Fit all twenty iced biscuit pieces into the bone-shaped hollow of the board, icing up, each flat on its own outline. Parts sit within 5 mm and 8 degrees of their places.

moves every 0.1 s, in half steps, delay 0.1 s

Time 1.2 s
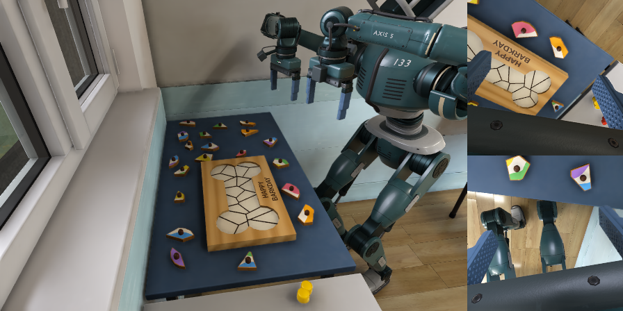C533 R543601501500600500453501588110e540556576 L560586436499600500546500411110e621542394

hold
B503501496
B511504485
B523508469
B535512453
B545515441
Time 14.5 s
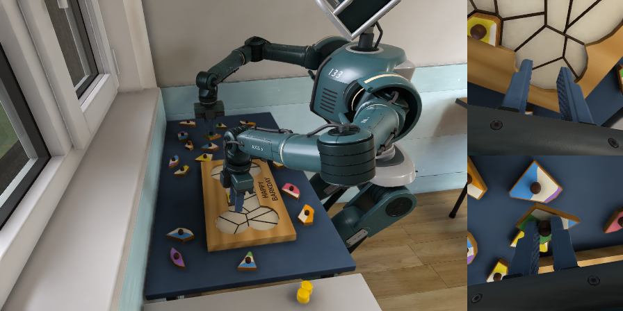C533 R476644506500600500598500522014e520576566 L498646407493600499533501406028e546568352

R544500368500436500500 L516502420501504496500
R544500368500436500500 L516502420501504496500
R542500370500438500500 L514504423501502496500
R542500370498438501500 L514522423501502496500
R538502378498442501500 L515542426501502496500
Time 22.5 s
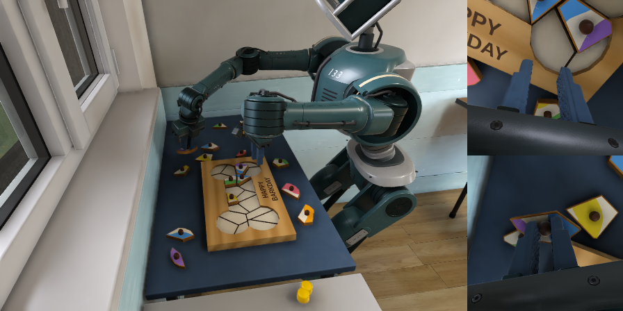C533 R455644485482595524581500559014e512577529 L518646467499600501459499591028e515569395

R546500480500596500500 L545500539502464499500
R544502480500596500500 L547502538502466499500
R542500481499594498500 L544502537500466500500
R542500481499594498500 L544508537500466500500
R540500480500596500500 L545528539500466500500
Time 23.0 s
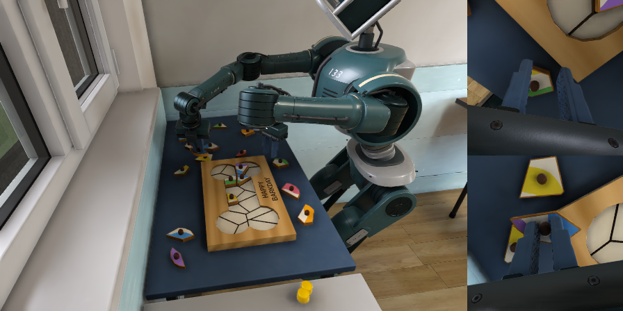C533 R466644480508595529597499478014e512580519 L530646476499600501433499574028e512569407

R537500478500596500500 L544546535500468500500e495526560
R535500479500596500500 L533546528500474500500e498522551
R534500481500596500500 L522532518500482500500e500520534
R532500480500596500500 L511514509e500512515
R529502479501596498500 L502504501e499504502
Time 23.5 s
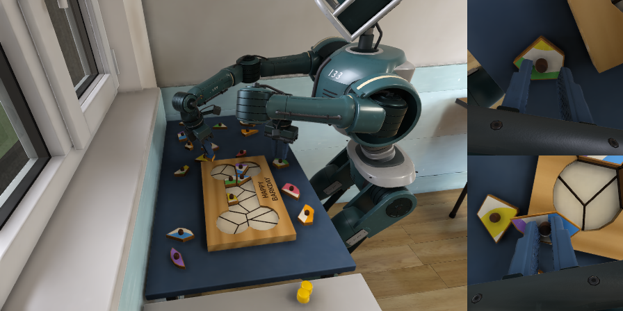C533 R476643475528595513547498412014e512583523 L540655484499600500416499555028e511574420

R527510479501594498500 Le499500498
R523516480500590500500
R517520487500570500500
R510514491499548498500
R505512494499524498500
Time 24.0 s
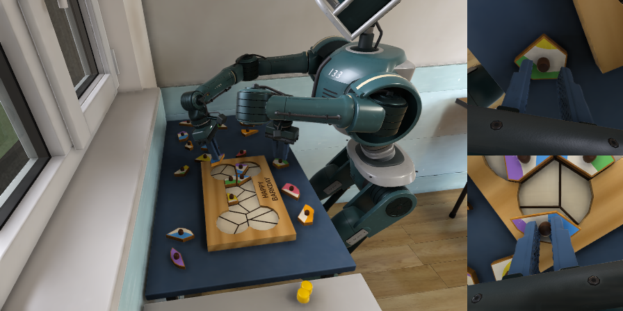C533 R482646470530595490471498404014e512585535 L540656485499600500416499554028e511574420

hold
R498500501
hold
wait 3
R501500502501500502500
hold
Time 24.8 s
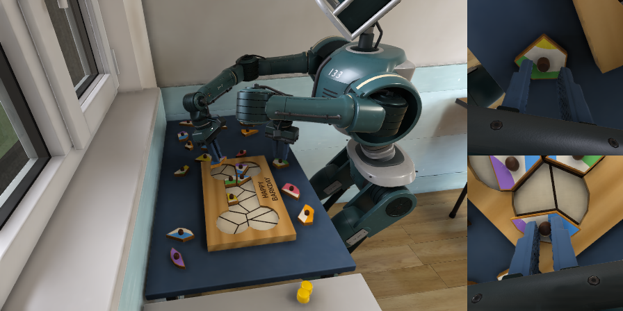C533 R483647469529595486461498408014e512586537 L540656485499600500416499554028e511574420

hold
hold
R498514499501500498500 L502512499
R495528497501498498500 L504522499502500499500
R497534497 L501522498
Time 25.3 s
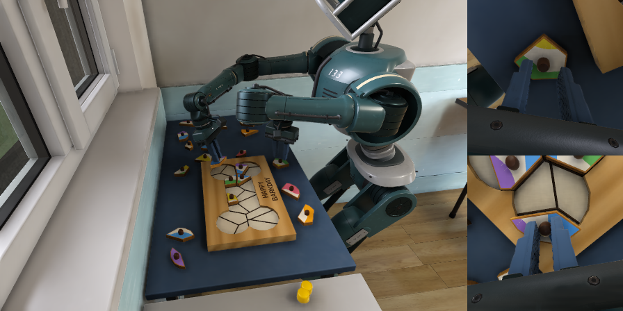C533 R483648470529595487461499408014e512587537 L540656485499600500416499554028e511575420

R499530498 L499516498500498500483
R500522500 L500512500
R500514500500500500510 L501506502500500500500
R500508500500500500508
hold
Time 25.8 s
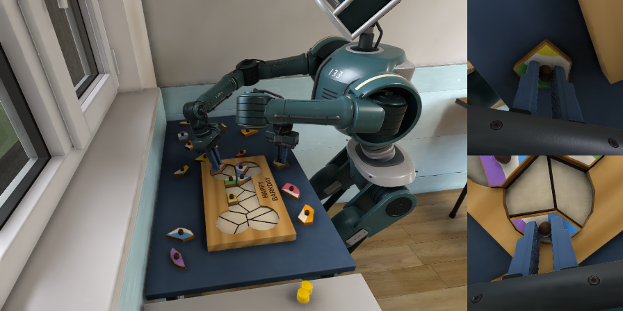C533 R482655469530595487462499407022e512590535 L541660484500600501416499554014e511577421

L500502500
hold
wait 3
R500478500 L500466500
R499456504500500500506 L498434499
R500452521501500502500 L491426490500496500500
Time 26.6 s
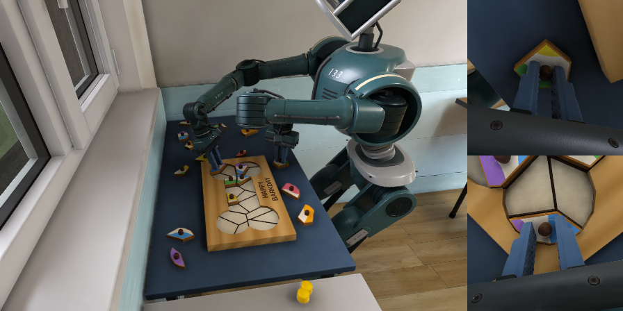C533 R482654469530595487462499407022e512590535 L541658484500600501416499554014e511576420

R499466546501498504500 L479442477500492500500
R498484584504496507500 L461458462500486500500
R497494614505494509500 L447470447499482498500
R497500630505492511500 L438484439499478498500e513482417
R499500634503492511500e539482607 L435494436500478500500
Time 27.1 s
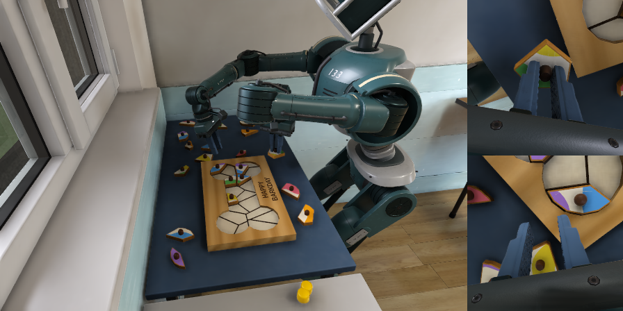C533 R482647485525596490464500407028e514584550 L533644477500600501411499546014e512568407

R499502636504492513500e546484603 L437500437500478500500
R499502634504492513500e549484594 L437500437498478501500
R497502635505494511500 L435500436498478501500
R497500635505494511500 L435500436500478500500
R499502636503492511500 L435500438500478500500
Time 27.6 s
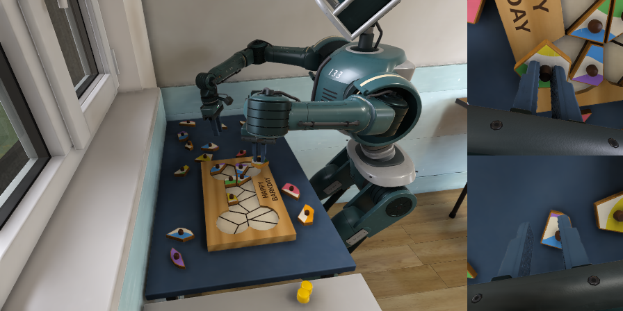C533 R481647520514599494471499404028e526581575 L517643461500600501404500528014e517567388

R498504632504492513500 L438500439500478500500
R497516630504494513500 L440502439498478501500
R498530624503494511500 L440506441498478501500
R499544594502494508500 L456518457500484500500
R499548565502496506500 L468528470500490500500
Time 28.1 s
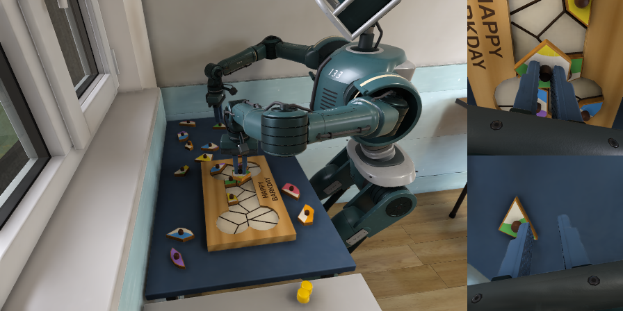C533 R480651556503600498477499403028e545582594 L499644444500600501400500506014e524570374

R499534532 L485522486
L494508495501498502500
hold
hold
hold
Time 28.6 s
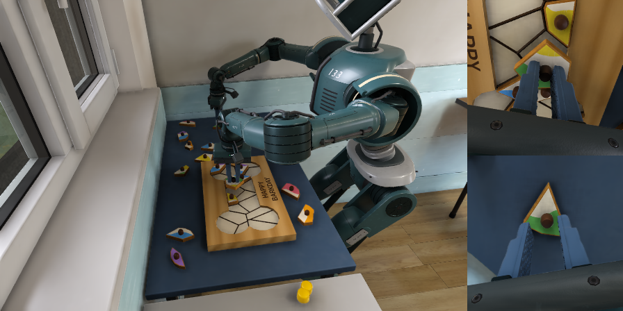C533 R480657563501600499479499402028e546584595 L496647441499600502400499503014e524571373

hold
hold
L501498502
Le498490507
hold
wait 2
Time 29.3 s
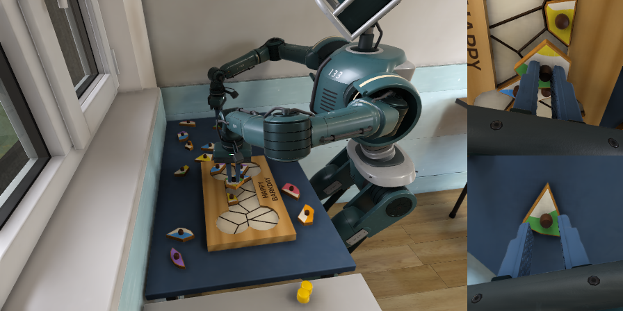C533 R480657562501600499479499402028e546584595 L496647441499600501400499503014e524570374

R500510500501500502500 L499514498
R501520498 L499526498498500501500
R501524498 L499532498
R499518498500500500483e497500497 L500530500
R500512500e495494497 L500524500
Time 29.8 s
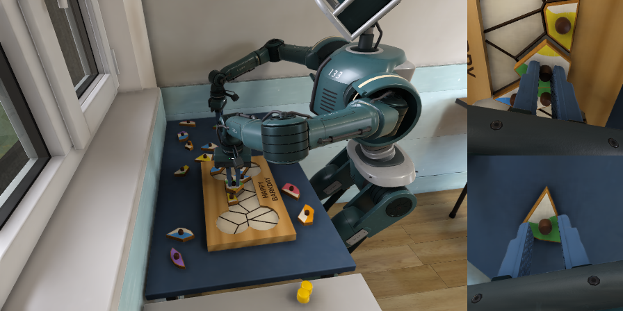C533 R480660562500600499479499402028e546585595 L496652441499600501400499503014e523572375

R500506500e498494499 L500514500500500500510
Re500500500 L502508499500500500508
L500502500
hold
hold
hold
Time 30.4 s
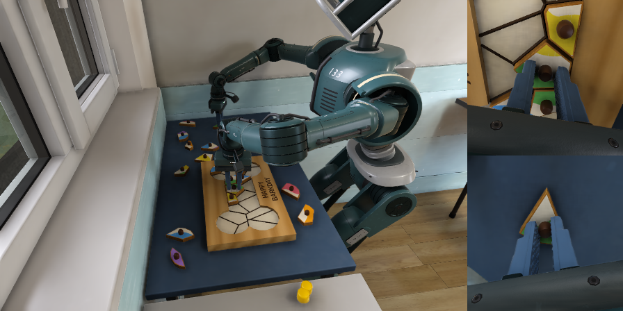C533 R480661562500600499479499402014e545584594 L496655441499600501400499503022e523573375

hold
R500466500 L500478500
R499432498500498500500 L499458498500500500506
R504422480500490500500 L492452488502492499500
R511440455500480500500 L486466475502480499500
R519458417500466500500 L473482458502466499500
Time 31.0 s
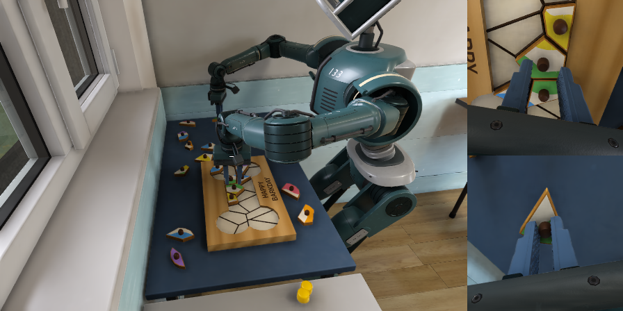C533 R481649560500600499483499401014e546581595 L495648439499600501400499499028e524571373

R525468390500452500500 L464494442502454501500
R529482372500444500500 L458500431502446501500
R530494372500444500500 L458502431504444501500
R530500372499444498500e443494448 L458500431504444501500e525500472
R530500370499444498500 L458500429502446501500
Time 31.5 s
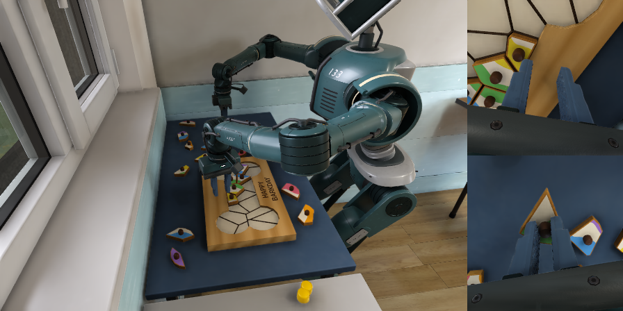C533 R488644530500600499527499404014e538579589 L486646424498600504410500457028e531571365

R530500370500444500500 L456498432501446502500
R532500371500444500500 L458500431502446501500
R530500372498444501500 L458500431503446503500
R530500372498444501500 L458500431501446504500
R530500372500444500500e451500400 L458500431501444504500
